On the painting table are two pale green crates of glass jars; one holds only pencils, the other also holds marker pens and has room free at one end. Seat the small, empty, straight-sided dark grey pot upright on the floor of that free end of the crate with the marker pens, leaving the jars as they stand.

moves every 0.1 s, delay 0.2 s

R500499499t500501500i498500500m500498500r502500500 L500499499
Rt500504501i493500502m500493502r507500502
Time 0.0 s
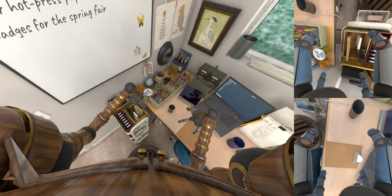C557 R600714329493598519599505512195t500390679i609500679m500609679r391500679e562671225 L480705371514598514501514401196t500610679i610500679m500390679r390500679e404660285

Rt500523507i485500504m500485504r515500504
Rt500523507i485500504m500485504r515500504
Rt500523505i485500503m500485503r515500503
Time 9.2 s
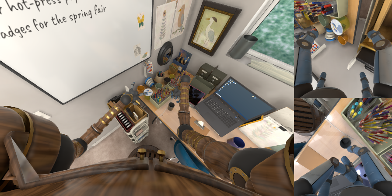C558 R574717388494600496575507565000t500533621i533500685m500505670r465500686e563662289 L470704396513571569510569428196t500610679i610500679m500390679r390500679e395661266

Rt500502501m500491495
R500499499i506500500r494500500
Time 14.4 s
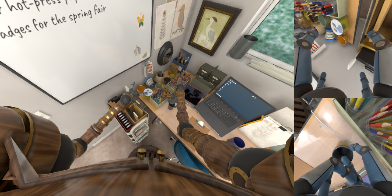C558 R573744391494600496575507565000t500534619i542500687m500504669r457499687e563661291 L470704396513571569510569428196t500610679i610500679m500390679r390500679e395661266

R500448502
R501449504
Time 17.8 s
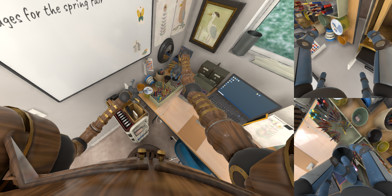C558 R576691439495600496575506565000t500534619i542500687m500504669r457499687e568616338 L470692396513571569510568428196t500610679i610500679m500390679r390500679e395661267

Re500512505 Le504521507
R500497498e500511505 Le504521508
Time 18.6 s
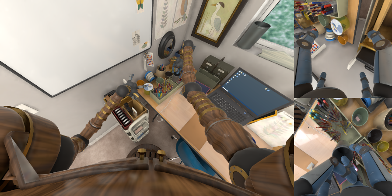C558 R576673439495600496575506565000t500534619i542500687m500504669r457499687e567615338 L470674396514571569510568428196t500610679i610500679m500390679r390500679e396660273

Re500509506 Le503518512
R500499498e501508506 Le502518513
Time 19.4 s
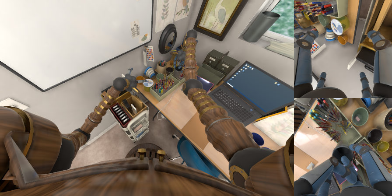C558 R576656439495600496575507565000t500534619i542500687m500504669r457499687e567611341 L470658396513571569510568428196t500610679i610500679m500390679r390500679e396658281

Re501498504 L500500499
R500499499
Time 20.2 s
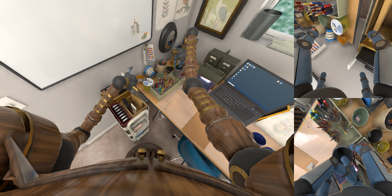C558 R576655440495600495575507565000t500533619i542500687m500504669r457499687e567609342 L470656396513571569510569428196t500610679i610500679m500390679r390500679e396657283

R495521511
R493527510
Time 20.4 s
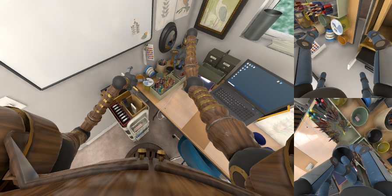C558 R576658442495600495575507565000t500534619i542500687m500504669r457499687e567606343 L470656396513571569510569428196t500610679i610500679m500390679r390500679e396657283

R493531508
R494527505
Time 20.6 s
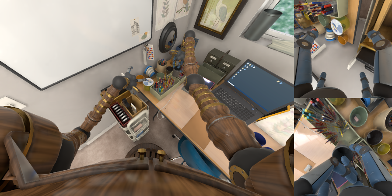C558 R574664445495600494575507565000t500534619i542500687m500504669r457499687e567603344 L470656396513571569510569428196t500610679i610500679m500390679r390500679e396657283

R496522500
R497515498
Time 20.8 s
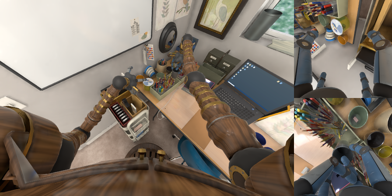C558 R573671446495600494575508565000t500534619i542500687m500504669r457499687e567599346 L470656396513571569510569428196t500610679i610500679m500390679r390500679e396657283

R498509497
R499503498
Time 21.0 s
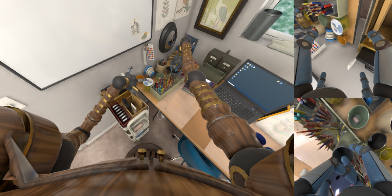C558 R572675447495600495575507565000t500533619i542500687m500504669r457499687e567600345 L470656396513571569510569428196t500610679i610500679m500390679r390500679e396657283

hold
R501498497
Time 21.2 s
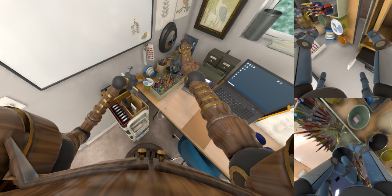C558 R572677447495600495575507565000t500534619i542500687m500504669r457499687e567600346 L470656396513571569510569428196t500610679i610500679m500390679r390500679e396657283

hold
hold
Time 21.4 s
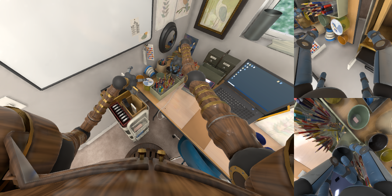C558 R572677447495600495575507565000t500534618i542500687m500504669r457499687e567600345 L470656396513571569510569428196t500610679i610500679m500390679r390500679e396657283

hold
hold
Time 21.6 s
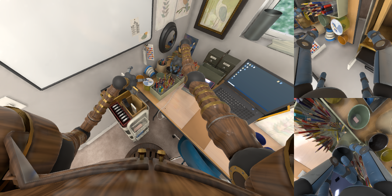C558 R572677447495600495575507565000t500533619i542500687m500504669r457499687e567600345 L470656396513571569510569428196t500610679i610500679m500390679r390500679e396657283

R500497496
hold
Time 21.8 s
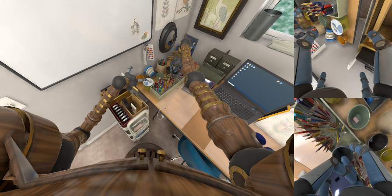C558 R572677447495600495575507565000t500534619i542500687m500504669r457499687e567600345 L470656396513571569510569428196t500610679i610500679m500390679r390500679e396657283

R500498496
R501498496
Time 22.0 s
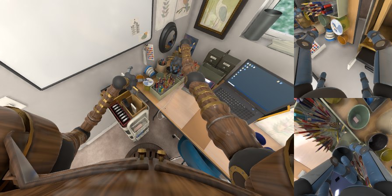C558 R572676447495600495575507565000t500534619i542500687m500504669r457499687e567601345 L470656396513571569510569428196t500610679i610500679m500390679r390500679e396657283

hold
hold
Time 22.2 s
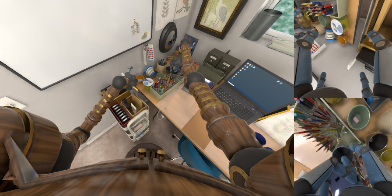C558 R572676446495600495575507565000t500534619i542500687m500504669r457499687e567602345 L470656396513571569510569428196t500610679i610500679m500390679r390500679e396657283

R500499497
R500501497e501498503 Le500503506
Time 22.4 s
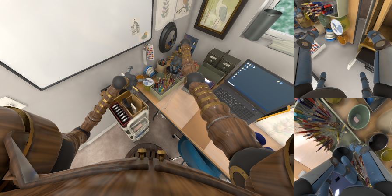C558 R572676446495600495575507565000t500533619i542500687m500504669r457499687e567602345 L470656396513571569510569428196t500610679i610500679m500390679r390500679e396657283

R500504497e501503502 Le499505509
R500509497e501504503 L501498499e499506512
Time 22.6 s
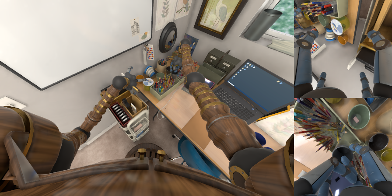C558 R572676446495600496575507565000t500534619i542500687m500504669r457499687e567602345 L470655396513571569510569428196t500610679i610500679m500390679r390500679e396657284

R500511498e501504503 Le499507513
R500514497e501508503 Le498509514
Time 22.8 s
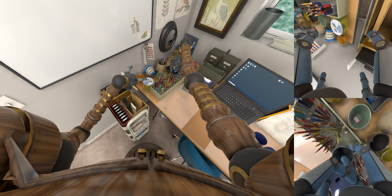C558 R572676446495600496575507565000t500534618i542500687m500504669r457499687e567602345 L470652396513571569510569428196t500610679i610500679m500390679r390500679e396656286

R500515497e502510503 Le497510516
R500517497e502511503 Le497511517
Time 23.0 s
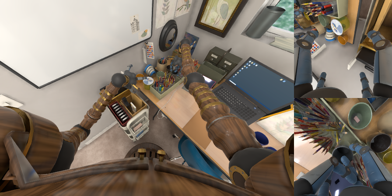C558 R572676446495600495575507565000t500533619i542500687m500504669r457499687e567602345 L470649396513571569510569428196t500610679i610500679m500390679r390500679e395655288

R501517498e501512503 Le497511518
R501518498e501512503 Le497510518
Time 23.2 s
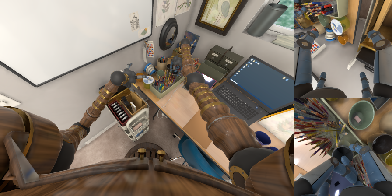C558 R572676446495600495575507565000t500534619i542500687m500504669r457499687e567602345 L470645396513571569510569428196t500610679i610500679m500390679r390500679e395653292

R500517497e501511503 L500499499e497509517
R500515497e501510503 Le498508515
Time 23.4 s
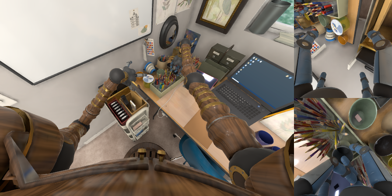C558 R572676446495600496575507565000t500534619i542500687m500504669r457499687e567602345 L470640396513571569510569428196t500610679i610500679m500390679r390500679e394651295

R500513497e501508503 Le498506514
R500511497e501504503 Le498505511
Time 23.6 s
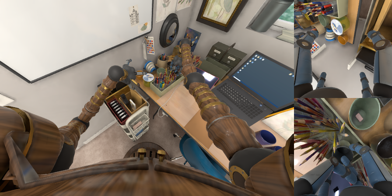C558 R572676446495600495575507565000t500534618i542500687m500504669r457499687e567602345 L470636396513571569510568428196t500610679i610500679m500390679r390500679e393649298

R500508497e501501503 L500500499e499504508
R500504498e501498503 Le500503505
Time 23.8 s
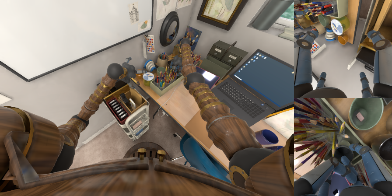C558 R572676446495600495575507565000t500533619i542500687m500504669r457499687e567602345 L470633396513571569510569428196t500610679i610500679m500390679r390500679e393648301

Re501493502
hold
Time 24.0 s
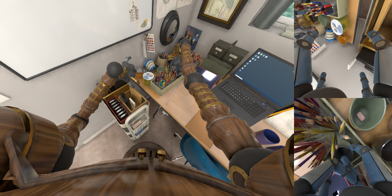C558 R572676446495600495575507565000t500534619i542500687m500504669r457499687e567602345 L470632396513571569510569428196t500610679i610500679m500390679r390500679e393647302

hold
hold
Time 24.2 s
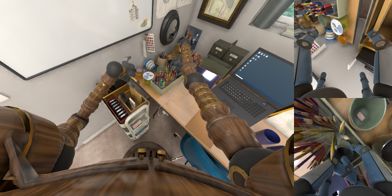C558 R572676446495600496575507565000t500534618i542500687m500504669r457499687e567602345 L470632396513571569510569428196t500610679i610500679m500390679r390500679e393647302

hold
R501501497
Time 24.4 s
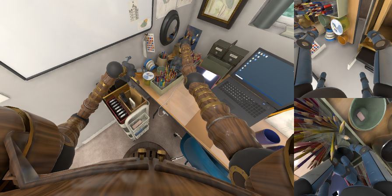C558 R572676446495600496575507565000t500534619i542500687m500504669r457499687e567602345 L470632396513571569510569428196t500610679i610500679m500390679r390500679e393647302

R501504497
R500505498
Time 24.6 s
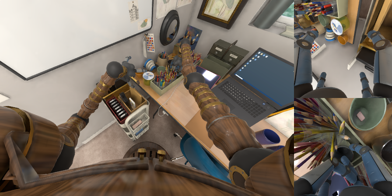C558 R572676446495600495575507565000t500534619i542500687m500504669r457499687e567602345 L470632396513571569510569428196t500610679i610500679m500390679r390500679e393647302

R500503498
R500501497
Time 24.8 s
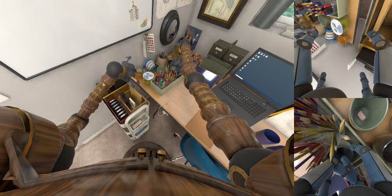C558 R572678446495600495575507565000t500534619i542500687m500504669r457499687e567601345 L470632396513571569510569428196t500610679i610500679m500390679r390500679e393647302

R501500497
R500500497
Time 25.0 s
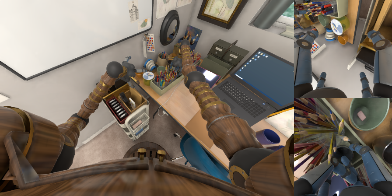C558 R572679447495600495575507565000t500534618i542500687m500504669r457499687e567601345 L470632396513571569510569428196t500610679i610500679m500390679r390500679e393647302

hold
hold
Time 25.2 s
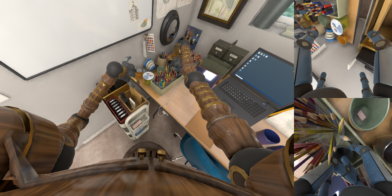C558 R572679447495600495575507565000t500534619i542500687m500504669r457499687e567600345 L470632396513571569510569428196t500610679i610500679m500390679r390500679e393647302

Ri506500499r494501499
Rr494502499
Ri506500499r494503499
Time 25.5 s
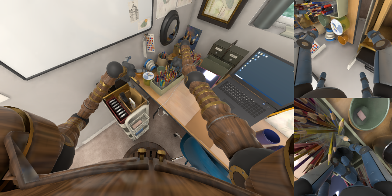C558 R572679447495600495575507565000t500534618i542500686m500504669r456499687e567601345 L470632396513571569510569428196t500610679i610500679m500390679r390500679e393647302

Ri506500499r494501499
Ri506500499r494499499
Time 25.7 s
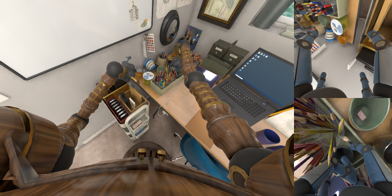C558 R572679447495600495575507565000t500534618i547500686m500504669r452501686e567601345 L470632396513571569510569428196t500610679i610500679m500390679r390500679e393647302

Ri506500499r494499499
Ri506500499r494499499
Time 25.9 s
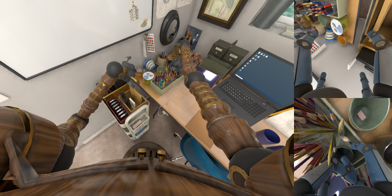C558 R572679447495600495575507565000t500534619i550500685m500504669r449501686e567601345 L470632396513571569510569428196t500610679i610500679m500390679r390500679e393647302

Ri505500498r494499498
Ri506500498r496500498
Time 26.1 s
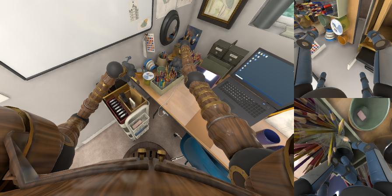C558 R572679447495600495575507565000t500534619i553500684m500504669r445500685e567601345 L470632396513571569510569428196t500610679i610500679m500390679r390500679e393647302

R500499497i506500498r497500498
Ri506500498r496500498
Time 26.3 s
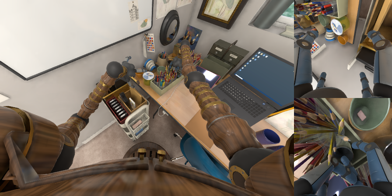C558 R572679447495600495575507565000t500534618i553500683m500504669r444500683e567601345 L470632396513571569510569428196t500610679i610500679m500390679r390500679e393647302

Ri505500498r496500498
Ri503500498r498500498
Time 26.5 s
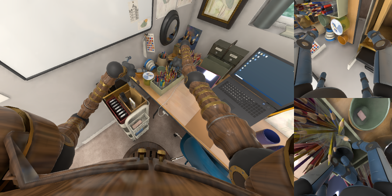C558 R572679447495600495575507565000t500534619i553500681m500504669r444500682e567601345 L470632396513571569510569428196t500610679i610500679m500390679r390500679e393647302

Ri499500498r501500498
Ri495500498r506500498
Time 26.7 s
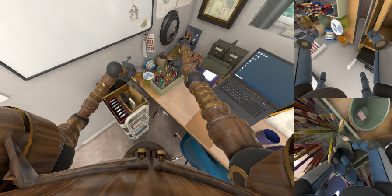C558 R572679447495600495575507565000t500534619i553500679m500504669r444500680e567601345 L470632396513571569510569428196t500610679i610500679m500390679r390500679e393647302

hold
Ri497500502r505500500
Ri500500502m500491495
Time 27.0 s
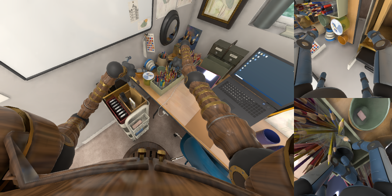C558 R572679447495600495575507565000t500534618i551500678m500504669r447500679e567601345 L470632396513571569510569428196t500610679i610500679m500390679r390500679e393647302

R501495497i500500501
R501490497
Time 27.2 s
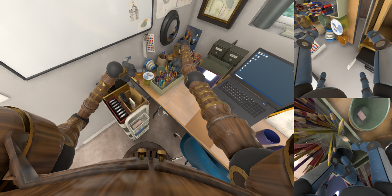C558 R572679447495600495575507565000t500534619i550500679m500504669r449500679e567601345 L470632396513571569510569428196t500610679i610500679m500390679r390500679e393647302

R500482497
R500475497
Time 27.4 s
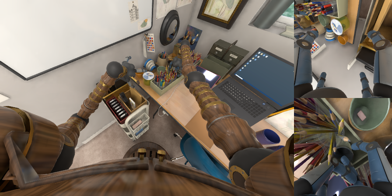C558 R573678447495600495575507565000t500534619i550500679m500504669r450500679e567601345 L470632396513571569510569428196t500610679i610500679m500390679r390500679e393647302

R500465497
R500457497
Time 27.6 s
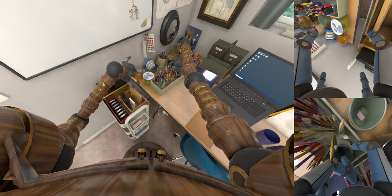C558 R572673447495600496575507565000t500534619i549500679m500504669r450500679e567602345 L470632396513571569510569428196t500610679i610500679m500390679r390500679e393647302

R501454497
R502454498
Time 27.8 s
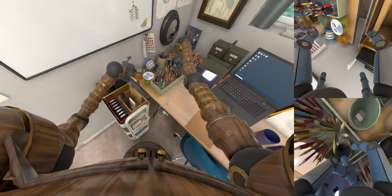C558 R572665446495600496575506565000t500534618i549500679m500504669r450500679e566602345 L470632396513571569510569428196t500610679i610500679m500390679r390500679e393647302

R504457497
R506462495
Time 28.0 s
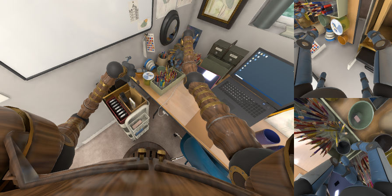C558 R573655446495600496575506565000t500533619i549500679m500504669r450500679e566600346 L470632396513571569510569428196t500610679i610500679m500390679r390500679e393647302

R504478495
R502491498
